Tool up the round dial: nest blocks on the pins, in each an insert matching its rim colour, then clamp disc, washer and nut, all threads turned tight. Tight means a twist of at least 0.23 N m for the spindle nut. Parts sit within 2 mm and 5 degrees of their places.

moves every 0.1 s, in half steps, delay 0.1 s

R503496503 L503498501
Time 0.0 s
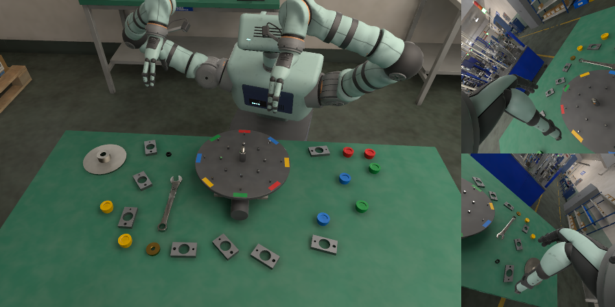C544 R441633472500600500466500406081t513490603i518589604m503590605e410632541 L526622426500600500534500594081t513510603i518411604m503410605e604601435

R503490503 L503492503
R505478507498500501500e503478509 L505478507498500501500e505474515
R505464509e507460519 L505462509e512452528
R506452511498500501500e511442526 L506450511e510442528
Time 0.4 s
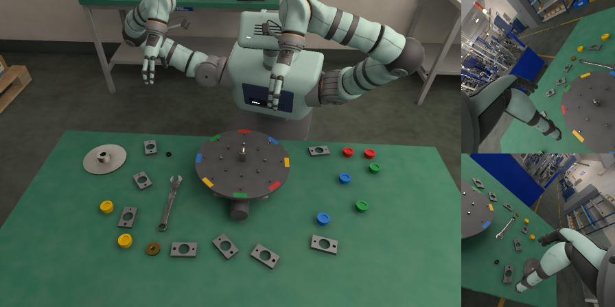C544 R441630472500600499466500406081t513490603i518589604m503590605e411630542 L526619426500600499534501594081t513510603i518411604m503410605e605599437

R503446508e516434526 L505444507498500501500e506444523
R501444504e518430528 L503446501e503446520
R502456499e516434526 L501456497e503452516
R501460497e515438524 L501460497e503454514
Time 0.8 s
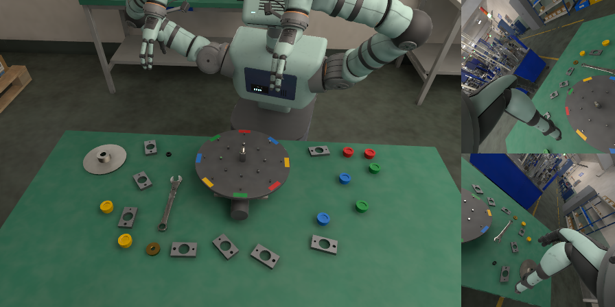C544 R442618474500600499466499406081t513490603i518589604m503590605e414615548 L526607428500600498534501594081t513510603i518411604m503410605e606586443

R502460499e515438524 L502462499e504456511
R503460501e517438526 L503460501e504456511
R503458503e520434527 L503458501e502456512
R503460501e519434525 L502462499e501458510
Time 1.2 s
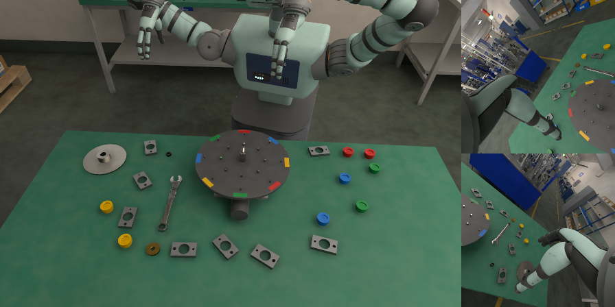C544 R442610473500600499466499406081t513490603i518589604m503590605e418601554 L526598427500600499534501594081t513510603i518411604m503410605e607575447

R502460499e523430524 L502462499e501458508
R499462498e527426524 L503462497502500499500e501458508
R499464498500500500500e529426524 L503466497e501458508
R502474499e526430521 L501476497e502462506
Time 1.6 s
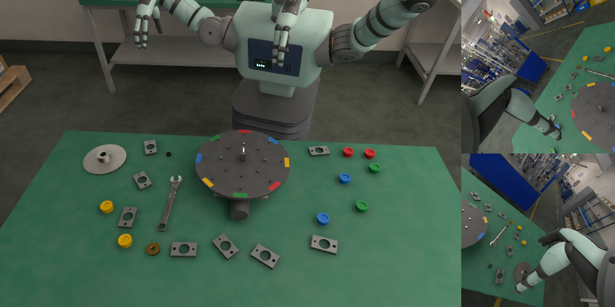C544 R441602473500600500466500406081t513490603i518589604m503590605e423586559 L526590426501600500534500594081t513510603i518411604m503410605e607565450

R502488499500500500500e522452514 L501488497e500480500
R502496499e514478504 L501498497e499496498
hold
R502494499500500500500
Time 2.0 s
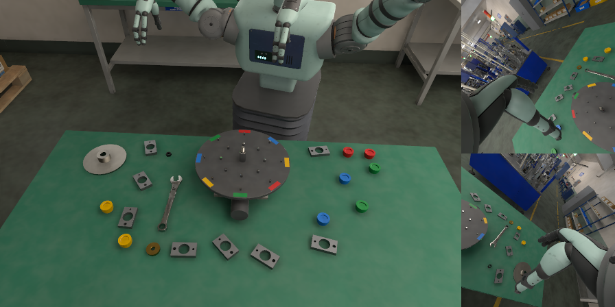C544 R441600472500600500466500406081t513490603i518589604m503590605e428575563 L526589426501600500534500594081t513510603i518411604m503410605e608560450

hold
R504494505
B500499503
B499495511
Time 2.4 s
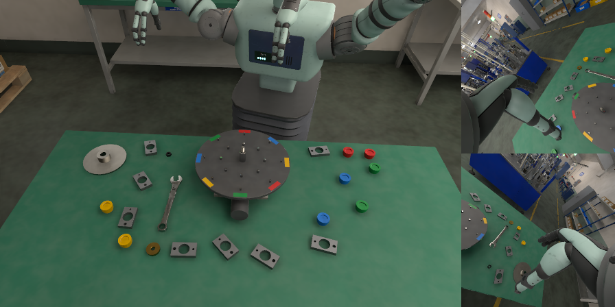C544 R441600472500600500466500406081t513490603i518589604m503590605e428575563 L526589426500600499534500594081t513510603i518411604m503410605e608560450

B498489522
B498483534
L496494506500500500500 B498479544
B498474553
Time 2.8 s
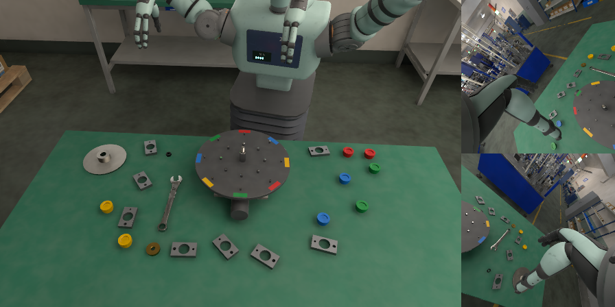C544 R442599466500600500474500404081t513490603i518589604m503590605e423575557 L531589427500600500527500596081t513510603i518411604m503410605e609560457

B497470560
B497468566
B497466572
B497464575
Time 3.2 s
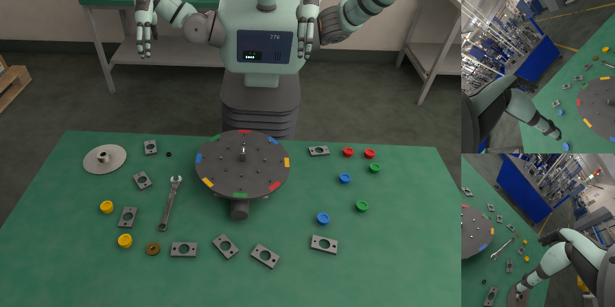C544 R445600453500600500493500400081t513490603i518589604m503590605e409575540 L539588432500600500508500600081t513510603i518411604m503410605e611560475

B497462577
B497462577
B497464575
B497466571
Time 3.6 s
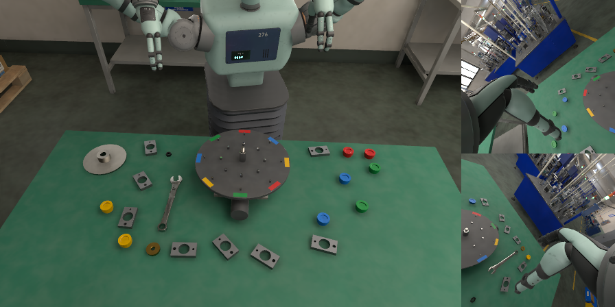C544 R452600438500600500517500401081t513490603i518589604m503590605e397575514 L549588439500600500484500599081t513510603i518411604m503410605e608560498

B497468566
L505498502 B498471560
B498475553
B498479543
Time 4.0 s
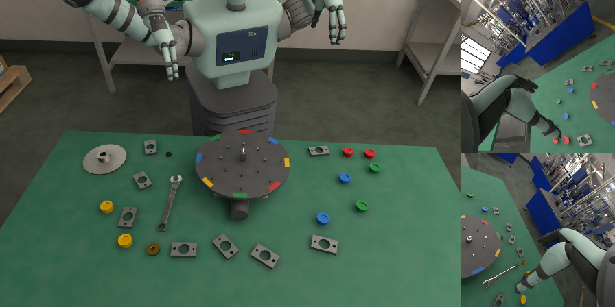C544 R461600427500600500536500407081t513490603i518589604m503590605e392575489 L555588447500600500465500594081t513510603i518411604m503410605e602560517

B498484533
B498489522
B499494511
hold
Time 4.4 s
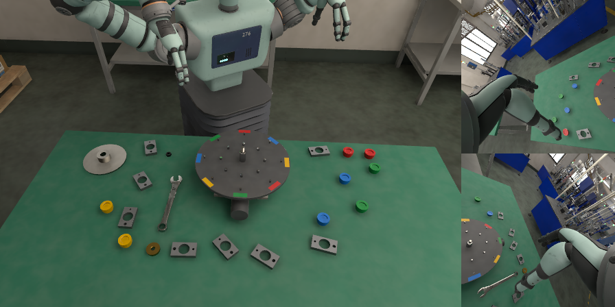C544 R465600422500600500544500410081t513490603i518589604m503590605e391575477 L557588451500600500456500590081t513510603i518411604m503410605e597560527

hold
hold
hold
hold
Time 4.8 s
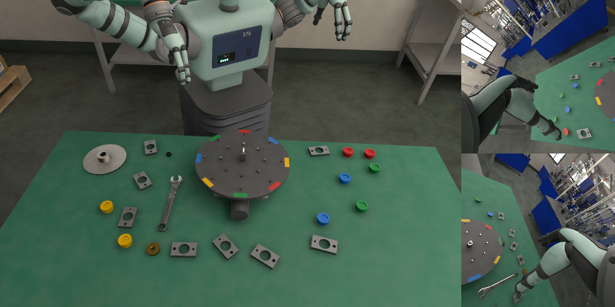C544 R466599422500600500544500410081t513490603i518589604m503590605e391575476 L558588451500600500456500590081t513510603i518411604m503410605e597560527

hold
L501504502500502500500
L502516499504504499500e508514487
L505532496506508498500e515526476
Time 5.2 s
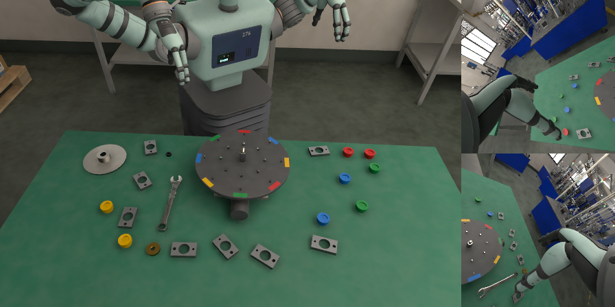C544 R465599422500600500544500410081t513490603i518589604m503590605e391575476 L558590451501600501458499591081t513510603i518411604m503410605e597561526

L504550492507514495500e525540468
L504564492509518495500e531552462
L505574496509520497500e537566462
L506580498510522499500e541582460
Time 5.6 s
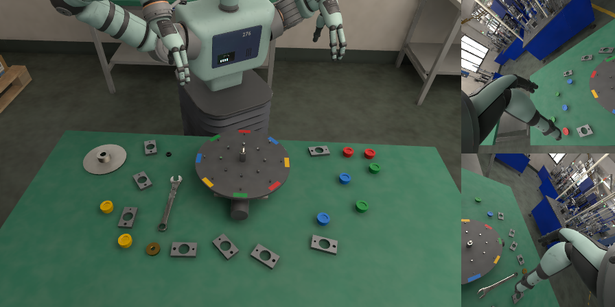C544 R465599422500600500544500410081t513490603i518589604m503590605e391575476 L558602449504600506468495594081t513510603i518411604m503410605e602568521

L509584501508522499500e542596462
L512586504504522501500e543606472
Re504498499 L516584509501520504500e543614485
L520578514498516507500e540616499
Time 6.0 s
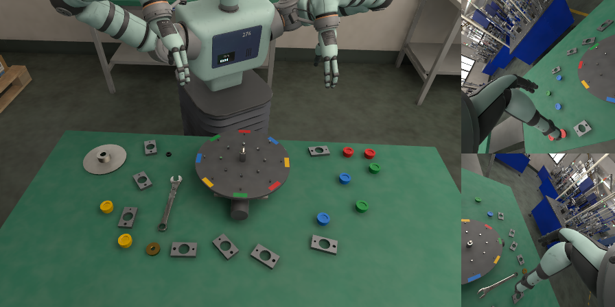C544 R465600422500600500544500410081t513490603i518589604m503590605e391575476 L560621449506599510484491598081t513510603i518411604m503410605e611588513

L523572517496512506500e534620507
L526564521495508504500e527614516
L531558523493504505500e520608527
L532550525493500505500e516598535
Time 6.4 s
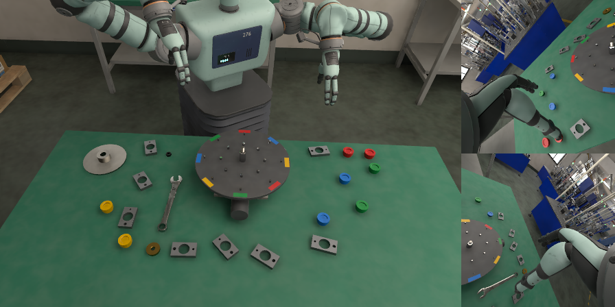C544 R466599422500600500544500410081t513490603i518589604m503590605e391575476 L567638453502600505493495600081t513510603i518411604m503410605e620620517

L532544525495498504500e511582537
L529534522494496502500e505566534
L523524517496496499500e503550527
L515516514497496499500e500534519
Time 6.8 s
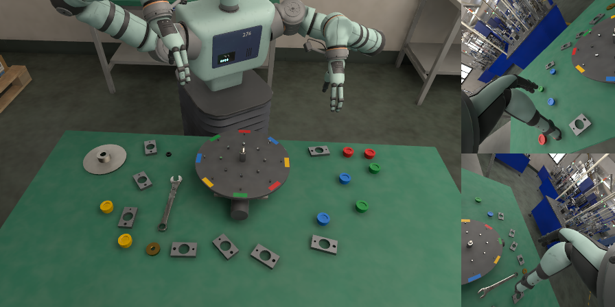C544 R466599422500600500544500410081t513490603i518589604m503590605e391575476 L573646457500600501491499600081t513510603i518411604m503410605e621632523

L507508508e499516509
hold
hold
hold
hold
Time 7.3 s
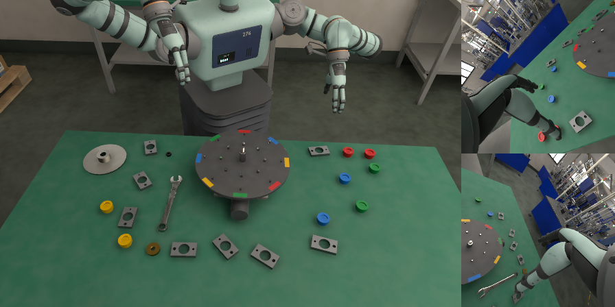C544 R466599422500600500544500410081t513490603i518589604m503590605e391575476 L574648458500600500490500599081t513510603i518411604m503410605e621637526

hold
L499494504
hold
L499494504
hold
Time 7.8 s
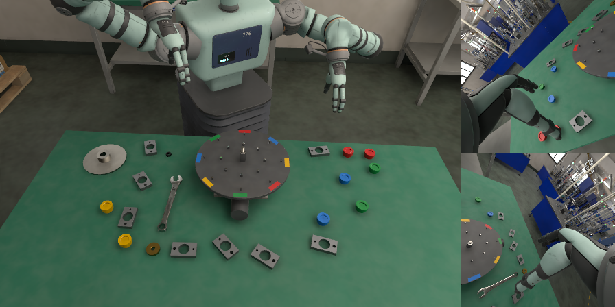C544 R466599422500600500544500410081t513490603i518589604m503590605e391575476 L574647458500600500490500599081t513510603i518411604m503410605e622636526

hold
L501498502
R497496499
R490494489497500497500
R479490469495500491500
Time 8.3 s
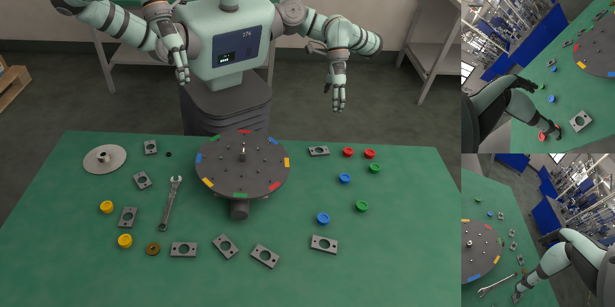C544 R465599421501600499544499410081t513490603i518589604m503590605e390576475 L574647458500600500490500599081t513510603i518411604m503410605e622636526

R466490446494500487500
R455498427490500484500
R451512409492502484500
R458530396493502486500e496592434
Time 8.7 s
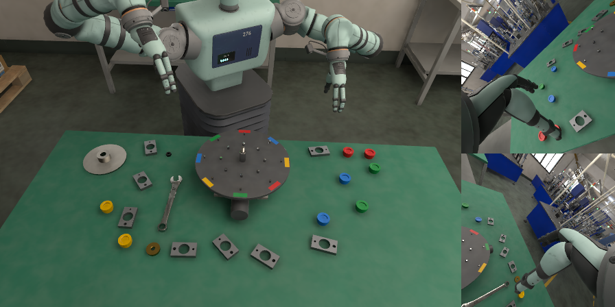C544 R456599405513599495543489410081t513490603i518589604m503590605e385592464 L574647458500600500490500599081t513510603i518411604m503410605e622636526

R470552390496500489500e511608422
R493576388498498494500e533614412
R525596394502496499500e558614410
R556606406504492505500e580606413
